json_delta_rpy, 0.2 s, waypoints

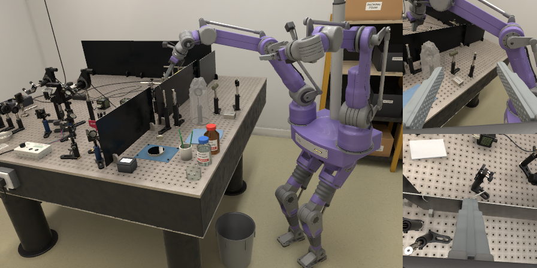R 622 -465 1151, 35 -50 -79, -70 -70 14, 0. L 363 84 1319, -12 -97 -23, -97 6 26, 80. Camera 1097 1045 1576, -35 -82 -45, -90 42 -6

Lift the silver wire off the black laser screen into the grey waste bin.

{"right": {"position": {"x": -1.1, "y": 1.2, "z": 32.5}, "rotation": {"roll": -3.7, "pitch": -1.7, "yaw": 0.6}}, "left": {"position": {"x": -0.1, "y": 0.2, "z": 0.0}}}
